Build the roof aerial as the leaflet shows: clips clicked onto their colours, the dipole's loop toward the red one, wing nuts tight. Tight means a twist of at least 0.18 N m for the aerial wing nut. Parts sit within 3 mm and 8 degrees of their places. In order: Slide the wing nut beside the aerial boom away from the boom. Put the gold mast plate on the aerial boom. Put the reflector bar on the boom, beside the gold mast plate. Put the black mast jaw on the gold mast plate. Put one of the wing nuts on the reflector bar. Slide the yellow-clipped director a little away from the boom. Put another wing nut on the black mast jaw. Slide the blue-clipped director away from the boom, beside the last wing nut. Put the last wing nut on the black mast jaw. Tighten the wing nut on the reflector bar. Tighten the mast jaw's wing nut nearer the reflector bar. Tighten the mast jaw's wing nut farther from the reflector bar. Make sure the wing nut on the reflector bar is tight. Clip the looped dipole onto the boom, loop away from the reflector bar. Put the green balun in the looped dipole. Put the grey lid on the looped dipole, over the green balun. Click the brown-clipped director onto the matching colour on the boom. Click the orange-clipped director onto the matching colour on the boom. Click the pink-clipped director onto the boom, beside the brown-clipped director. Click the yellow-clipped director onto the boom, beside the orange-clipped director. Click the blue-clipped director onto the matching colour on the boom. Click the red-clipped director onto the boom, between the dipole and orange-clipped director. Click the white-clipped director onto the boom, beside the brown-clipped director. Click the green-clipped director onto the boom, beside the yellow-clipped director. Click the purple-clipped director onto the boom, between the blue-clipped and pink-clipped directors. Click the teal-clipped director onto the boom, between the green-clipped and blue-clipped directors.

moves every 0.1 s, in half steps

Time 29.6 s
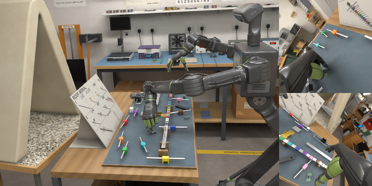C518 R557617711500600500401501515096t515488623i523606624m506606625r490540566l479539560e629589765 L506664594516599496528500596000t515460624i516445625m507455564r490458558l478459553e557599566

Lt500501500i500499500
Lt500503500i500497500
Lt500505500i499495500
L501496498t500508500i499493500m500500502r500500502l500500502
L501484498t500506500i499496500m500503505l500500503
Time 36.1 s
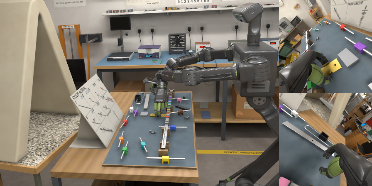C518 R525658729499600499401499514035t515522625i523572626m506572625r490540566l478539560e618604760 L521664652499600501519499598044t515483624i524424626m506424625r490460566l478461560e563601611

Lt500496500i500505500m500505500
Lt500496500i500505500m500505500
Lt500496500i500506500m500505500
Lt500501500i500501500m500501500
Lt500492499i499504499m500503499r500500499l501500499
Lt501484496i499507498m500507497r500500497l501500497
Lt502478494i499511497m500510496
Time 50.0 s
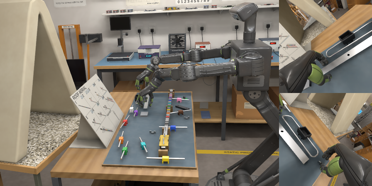C518 R499659758498600499402498479025t515527625i523566626m506567625r490540566l479539560e599607767 L503663688500600501600500492036t515479624i524428626m506428625r490460566l479461559e560597616

hold
hold
Lt500495500i500506500m500504500
hold
Lt500495500i500506500m500504500
Lt500496500i500506500m500504500
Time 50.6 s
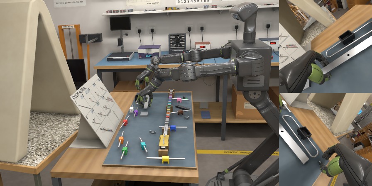C518 R499659758498600499402498479025t515527625i523566626m506567625r490540566l479539560e599607767 L503664688500600501600500492026t515474624i524434626m506431625r490460566l479461559e560597616

Lt500496500i500506500m500504500
Lt500496500i500504500m500504500
Lt500501500i500500499m500505500
Li500500499
Lt500497499i500504499m500499500
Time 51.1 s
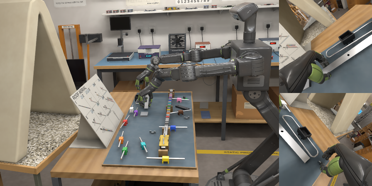C518 R499659758498600499402498479025t515527625i523566626m506567625r490540566l479539560e599607767 L503664688500600501600500492022t515474625i524436625m506437625r490460566l479461559e560597616

Lt500489498i499506499m500501499r500500499l500500499
Lt501484496i499508498m500503498r500500497l500500497
Lt501483496i498509498m500506498l501500497
L504498495t501485496i499510497r500500497
L509498492r500500497l501499497e498492499
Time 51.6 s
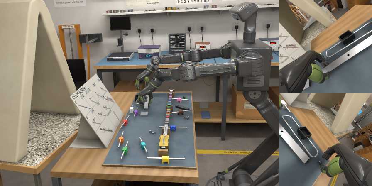C518 R499659758498600499402498479025t515527625i523566626m506567625r490540566l479539560e599607767 L503664688500600501600500492019t515471624i524437626m507437625r490460563l479461557e560597616

L516496488
L524496481i498510497r500500497
L527498478r500500497l500500498
L523498483
L518498486
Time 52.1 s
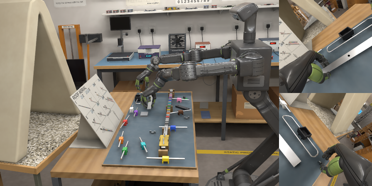C518 R499659758498600499402498479025t515527625i523566626m506567625r490540566l479539560e599607767 L508663684500600501600500492019t515471624i524437626m507437625r490460559l479460553e560595610

L511498491t502485496r500499498l500499498
hold
hold
Lr499499499l500499499
R503494497 Lt502489497i499507498m499504498l500499500
R503478497 L501496498t500496499i500503499m500502499r500499500
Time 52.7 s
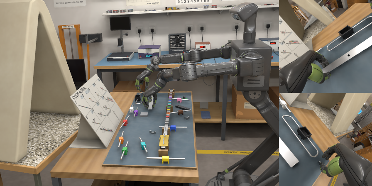C518 R499659758498600499402498479025t515527625i523566626m506567625r490540566l479539560e599607767 L509663683500600501600500492019t515471625i524437626m507437625r490459556l478458551e559595609

R501456498 Lt500501500i500499500m500499500r501501501l500501500
R501430498 Lt500503500i500497500m500496500
R503416497 Lt500504500i500495500m500494500
R504426498e493462502 Lt500508499i499490499m500492500r500501502l500500503
R503450497 L501494498t500505500i499492500r499499505l501501503
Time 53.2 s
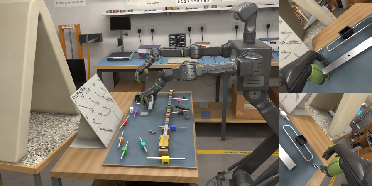C518 R499644758498600499402498479025t515527625i523566626m506567625r490540566l479539560e599599769 L509663683500600501600500492028t515476625i524433626m507432625r491460557l478459551e559594609

R501474498 L501484498t500502500i500496500r499500505l501501506
L503472503r500501504
L506460524i500501500r500501503l500501504
L510460549l500500502
L511476566r500500502l500500502
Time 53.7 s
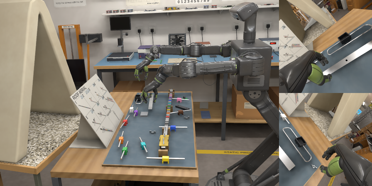C518 R499640758498600499402498479025t515527625i523566626m506567625r490540566l479539560e598598769 L510656689500600501600500491036t515479624i524428626m507427625r490461564l479461558e560592614

L510494570500500503500
L509510548r500499501
L506516521
L502510504
hold
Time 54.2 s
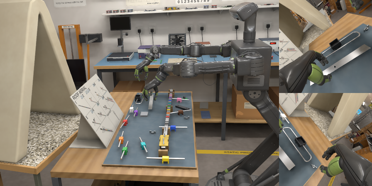C518 R499640758498600499402498479025t515527625i523566626m506567625r490540566l479539560e598598769 L512658700500600501600500491036t515479624i524428626m507427625r490460566l479461559e562594625

hold
hold
hold
hold
L501510496501498498500
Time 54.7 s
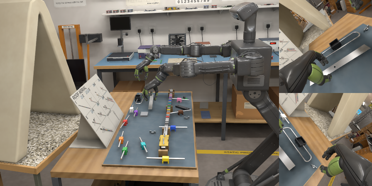C518 R499640758498600499402498479025t515527625i523566626m506567625r490540566l479539560e598598769 L512658700499600501600501491036t515479624i524428626m507427625r490460566l479461559e562594625

L502520494e503528500
L503524497e504534501
R503496497 L503520497e505528504
L501510498
hold
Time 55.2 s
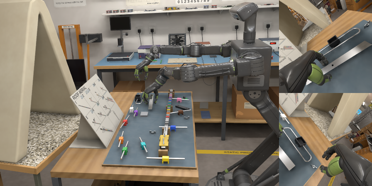C518 R499640758498600499402498479025t515527625i523566626m506567625r490540566l479539560e598597769 L511663700500600502600500492036t515479624i524428626m507427625r490460566l479461559e562600625

L503498497
hold
Lt500495500i500506500m500505500
hold
Lt500495500i500506500m500505500
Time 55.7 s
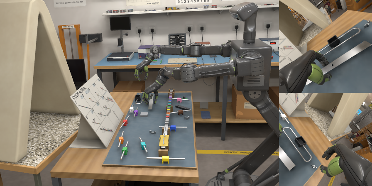C518 R499640758498600499402498479025t515527625i523566626m506567625r490540566l479539560e598598769 L512664700500600502600500492031t515477624i524431626m507430625r490460566l479461559e562600625

Lt500495500i500506500m500505500
Lt500496500i500506500m500505500
Lt500496500i500507500m500505500
Lt500501500i500501499m500505500
Lt500494498i499505498m500502499
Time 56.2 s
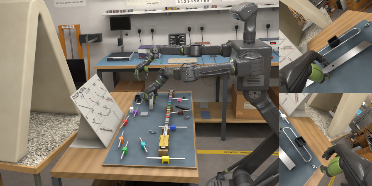C518 R499640758498600499402498479025t515527625i523566626m506567625r490540566l479539560e598598769 L511663700500600502600500492021t515473625i524437626m507437626r490460566l479461559e562600625

Lt501486496i499507497m499504498r500500498l500500498
Lt502478493i498510497m499506496r500500497l501500497
R503500497 L501496498t502478493i498511496m499508496
R503516497 L503480500i498511497r500500497l501499497e501502498
R503536497 L503458497500502500500t502480494r500500497e498498493
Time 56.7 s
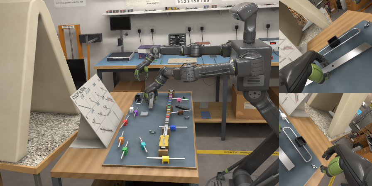C518 R499641758498600499402498479025t515527625i523566626m506567625r490540566l479539560e598598769 L512662700500600502600500492019t515471624i524437625m506437624r490460562l479460556e562600624

R504562498501498498500 L502430486500508500500m500508497l500500498e491478476
R504576498 L502410470500516500500r500500497l500500498
R503566497 L503414436500528500500
R503544497 L506430402500540500500r500499497l500499498
R502520494 L508452379500546500500
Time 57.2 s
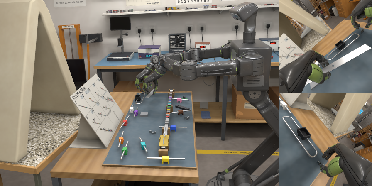C518 R499658758499600500402499478025t515527625i523566626m506567625r490540566l479539560e598606767 L512643687500600501596501472019t515471624i524437626m506437625r491460558l479460553e559592605

L509470372501548498500e516488357
L510486370500548497500r499499499l500499499
L509492369498548499500
L509498369500548500500
L507500368501548498500t503480494i498512496r500499499l500500499
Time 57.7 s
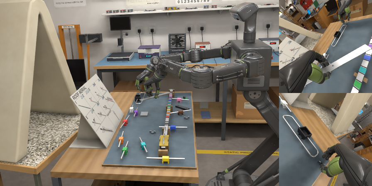C518 R499659758499600500402499478025t515527625i523566626m506567625r490540566l479539560e598607767 L514638656499600501577501436019t515471624i524437626m506437625r490458557l478458552e569592568

L506500369501548498500
L506500369500548497500
L507498368498548499500
L509498369500548500500e541508456
L509500369501548498500e529500470
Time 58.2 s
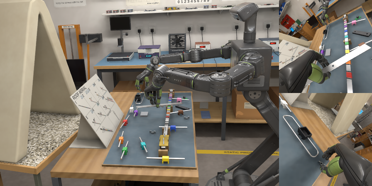C518 R499659758499600500402499478025t515527625i523566626m506567625r490540566l479539560e598607767 L515638617499600501538501407019t515471624i523437626m506437625r490458556l478458551e583595549

L507502371500548497500
L507506371498548499500
L507510373498546499500
L508520385498540499500
L508530406498532499500
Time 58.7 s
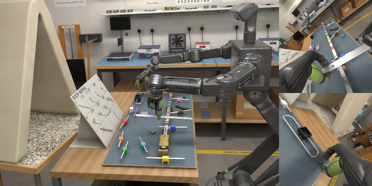C518 R499659757499600500402499478025t515527625i523566626m506567625r490540566l479539560e598607767 L517641583499600501496501400019t515471624i523437626m506437625r490458556l478458551e586596546

L506536444498522499500
L503534481
L503520500498504499500
hold
L504498501498500499500
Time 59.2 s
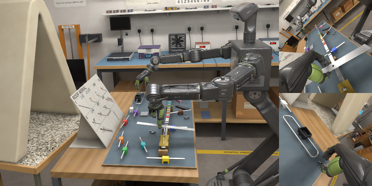C518 R499659757499600500402499478025t515527625i523566626m506567625r490540566l479539560e598607767 L517648575499600501485501401019t515471624i523437626m506437625r490458556l478458551e585599548

hold
hold
hold
R503498503 L500496503
L502496504
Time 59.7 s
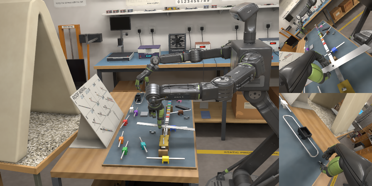C518 R499659758499600500402499478025t515527625i523566626m506567625r490540566l479539560e598607767 L517648576500600501486500401019t515471624i523437626m506437625r490458556l478458551e584599548

R503498503
L503498503
R504498501
hold
L502498501500500494500
L499498502499502483500
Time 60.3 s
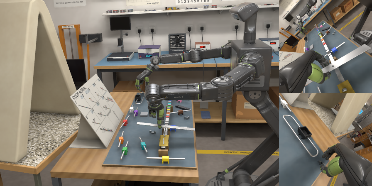C518 R499659758499600500402499478025t515527625i523566626m506567625r490540566l479539560e598607767 L517648576501600501486501401019t515471624i523437626m506437625r490458556l478458551e583599549

L497500503499502480500
L499504504
L503508503
L506508500
L504508498t501480494i499512496r500499500
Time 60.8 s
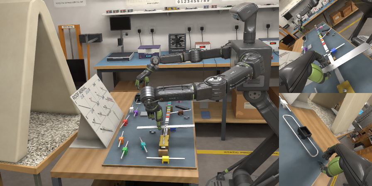C518 R499659758499600500402499478025t515527625i523566626m506567625r490540566l479539560e598607767 L517650576510600500485502401019t515471624i523437626m506437625r490458556l478458551e579600554

L503508500
L503508503
L502508501
L503508500e492498506
L503508500
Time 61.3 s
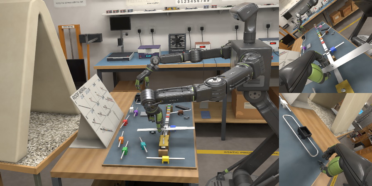C518 R499659758499600500402499478025t515527625i523566626m506567625r490540566l479539560e598607767 L517653576510599500485502401019t514471624i524438626m506437625r490457556l478458551e578600555

R503498500 L503504500
L504502501
hold
Lt503480493
hold
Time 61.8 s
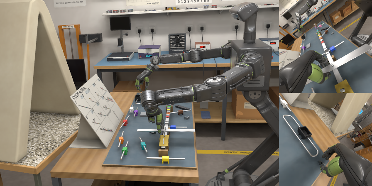C518 R499659758499600500402499478025t515527625i523566626m506567625r490540566l479539560e598607767 L517654576510600500485502401019t514471624i524438626m506437625r490457556l478458551e579600555

hold
hold
hold
hold
L504496501t502490498i499506499m500504499
Lt500500501i500501500m500501500
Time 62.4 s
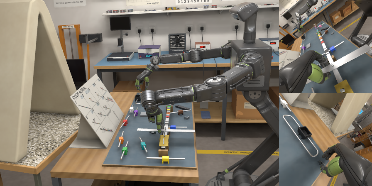C518 R499659758499600500402499478025t515527625i523566626m506567625r490540566l479539560e598607767 L517654576510600500485502401020t514472624i524437626m506437625r490457556l478458551e579600554

Lt500502500i500498500m500498500
L503496500t500503500i500496500m500496500
Lt500507499i500489499m500491500r500501502l500501501
L503494503r500500504l501503503
L505482504t501504500i499495499r500501504l501502505
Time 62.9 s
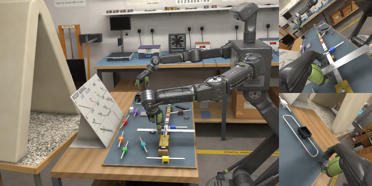C518 R499659758499600500402499478025t515527625i523566626m506567625r490540566l479539560e598607767 L517653576510599500485501401037t514479624i524427625m506428625r490457559l478461553e579600554

L506468511500502500500t501500500m500499500r500502506
L517464541500506500500r500502505l500500502
L527466575499512502500r500500503l500499503
L536474598500518503500r500500502
L543484612502522504500r500500502l500500503e499498502
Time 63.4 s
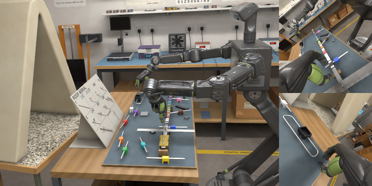C518 R499659758499600500402499478025t515527625i523566626m506567625r490540566l479539560e598607767 L523646593508600498474501403036t515479624i523427625m506428625r490459565l478460558e581599552

L546492618503524503500e489500512
L543494618503524503500e479502524
L543498618502524501500
L544498616500524503500
L544498616502524504500
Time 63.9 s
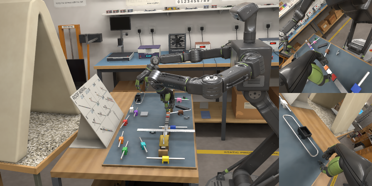C518 R499659758499600500402499478025t515527625i523566626m506567625r490540566l479539560e598607767 L534645625505600497453500412036t515479624i523427625m506428625r490459566l478461559e576600558

L543496615505522504500e464508556
L543498615503522503500e462504565
L543500615503524503500e461500572
L543500615503524503500
L543502615503524503500
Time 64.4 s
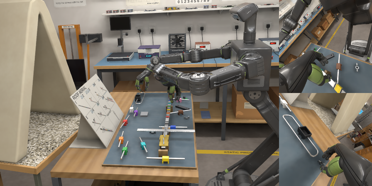C518 R499659758499600500402499478025t515527625i523566626m506567625r490540566l479539560e598607767 L545645657502600498434500425036t515479624i523427625m506428625r490459566l478461559e566601576

L544510613503524503500
L541522608503522503500
L533538587503516503500e491518577
L524550561503508503500e498524557
L513546528e501524533
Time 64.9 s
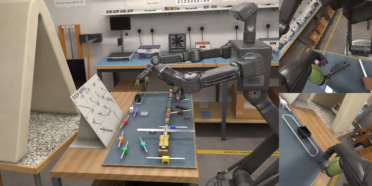C518 R499659758499600500402499478025t515527625i523566626m506567625r490540566l479539560e598606767 L554655681500600500424500435036t515478624i523427625m506428625r490459566l478461559e561606598

L506536505e504522511
L503518497e502510504
hold
hold
hold
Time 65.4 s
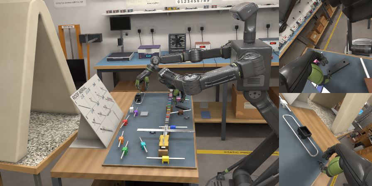C518 R499659758499600500402499478025t515527625i523566626m506567625r490540566l479539560e598606767 L554659682500600500424500435036t515478624i523427625m506428625r490459566l478461559e562608599

hold
hold
L500498494
hold
L501498496
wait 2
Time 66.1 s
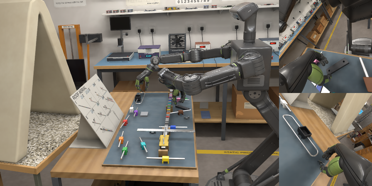C518 R499659758499600500402499478025t515527625i523566626m506567625r490540566l479539560e598606767 L554659681500600500424500435036t515478624i523427625m506428625r490459566l478461559e562608599

L500508497
L498520496500502500500
L498524496
L500520497
L503510497
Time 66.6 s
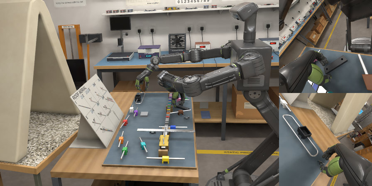C518 R499659758499600500402499478025t515527625i523566626m506567625r490540566l479539560e598606767 L553664681500600500423500436036t515478624i523427625m506428625r490459566l478461559e562611599

L503502497
hold
hold
Lt500496500i500504500m500505500
hold
Lt500496500m500505500
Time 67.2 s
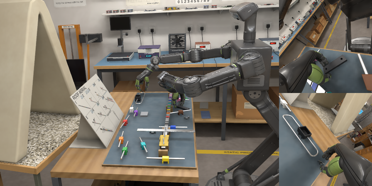C518 R499659758499600500402499478025t515527625i523566626m506567625r490540566l479539560e598606767 L553664681500600500424500436030t515476624i523430625m506431625r490459566l478461559e562611599

Lt500497500i500504500m500505500
Lt500497500m500505500
Lt500497500i500504500m500505500
Lt500497500i500504500m500502500
Lt500501500i500504500m500499500
Lt499500500i500499500m500501499
Lt501489498i499503499m500506498r500500499l501500499
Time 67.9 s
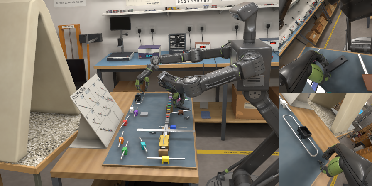C518 R499659758499600500402499478025t515527625i523566626m506567625r490540566l479539560e598606767 L553664681500600500424500436023t515473624i524435625m506436625r490459566l478461559e562611599

Lt502478493i499508497m499511496r500500497l501500497
Lt503472489i498513495m499514494
L501494498t503474490r500500497
L503482500i498513496m499515494r500500497l501499498
L503462497t502475491l501499498
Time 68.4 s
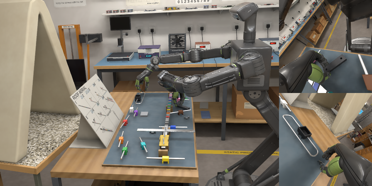C518 R499659758499600500402499478025t515527625i523566626m506567625r490540566l479539560e598606767 L553662681500600500424500436018t516470624i523436625m506438625r490459561l479460555e562610599

L501436490501492498500r500500497l500500498
L497416479501484498500r500500497l500500498e494458468
L490416448500470500500e501456432
L483428416500456500500t501474490r499499497l500499498e516466397
L476450394500448500500e532474379
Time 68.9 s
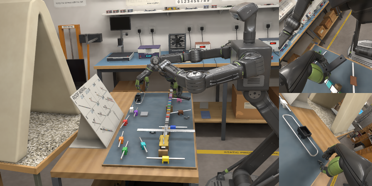C518 R499659758499600500402499478025t515527625i523566626m506567625r490540566l479539560e598607767 L551644670500600501439500420018t516470624i523436625m505438625r490459558l479460553e563601584

L474468384500446500500e545478380
L473482383500446500500r500499499l500499499
L473490383500446500500
L473496383501446498500
L473498383500446500500
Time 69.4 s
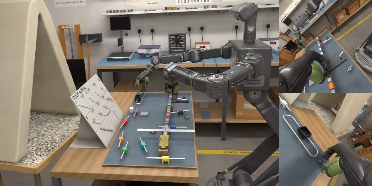C518 R499659758499600500402499478025t515527625i523566626m506567625r490540566l479539560e598607767 L542639635500600502492502400018t515470624i523436625m505438625r490458556l478458551e580597553

L474498381500446500500e575482427
L474498381498446499500
L473498383498446499500
L473498383500446500500
L471498381499446502500
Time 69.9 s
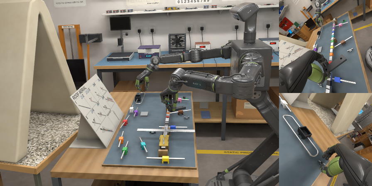C518 R499659758499600500402499478025t515527625i523566626m506567625r490540566l479539560e598607767 L534639602499600501543502410018t515470624i523436625m505438625r490458556l478458551e601594535

L471498381499446502500
L471498384500446500500
L473498386500446500500t500474491i499513496r500499499
L473498383500446500500
L473498383497446500500
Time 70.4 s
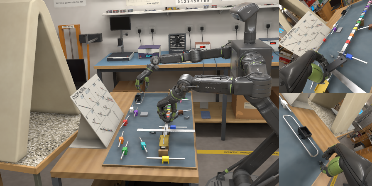C518 R499659758499600500402499478025t515527625i523566626m506567625r490540566l479539560e598607767 L526640570499600502582502443018t514471624i523437625m505438625r490457556l478458551e615591529

L473498386497446500500
L474500387500446500500
L476502397500454500500
L479504412499462502500
L486510443499476502500
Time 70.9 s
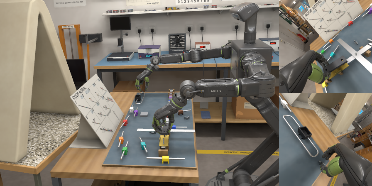C518 R499659758499600500402499478025t515527625i523566626m506567625r490540566l479539560e598607767 L519641542499600502598502482018t513471624i523438625m505438625r490457556l478458551e619591528

L495514472497488500500t503473489i499511496
L499508492
hold
hold
hold
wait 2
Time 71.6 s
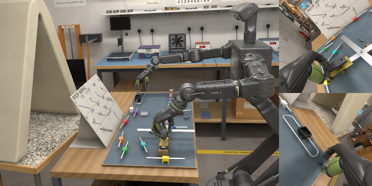C518 R499659758499600500402499478025t515527625i523566626m506567625r490540566l479539560e598607767 L518643539499600501599501485018t514470624i523437625m505437625r490457556l478458551e618591529

L502496507
hold
L502496504502500501500
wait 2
L503496503
Lt504474491m500515493
